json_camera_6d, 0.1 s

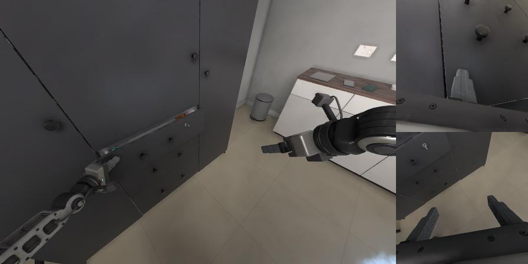R 244 38 409, -20 19 96, 95 -22 24, 94. L -357 121 600, 15 -46 88, -22 85 48, 0. Base. Head 6 42. Camera 624, 0 -74 -67
{"right": {"position": [0.244, 0.038, 0.409], "rotation": [-0.256, -0.957, 0.137, 0.945, -0.218, 0.243], "gripper": 0.094}, "left": {"position": [-0.357, 0.121, 0.600], "rotation": [0.962, 0.270, -0.028, -0.223, 0.847, 0.483], "gripper": 0.000}, "base": [0.000, 0.000, 0.000], "head": [0.098, 0.733]}

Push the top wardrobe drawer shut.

{"right": {"position": [0.243, 0.038, 0.410], "rotation": [-0.257, -0.956, 0.139, 0.945, -0.218, 0.243], "gripper": 0.094}, "left": {"position": [-0.375, 0.107, 0.615], "rotation": [0.964, 0.266, -0.013, -0.227, 0.846, 0.482], "gripper": 0.000}, "base": [0.000, 0.000, 0.000], "head": [0.097, 0.733]}
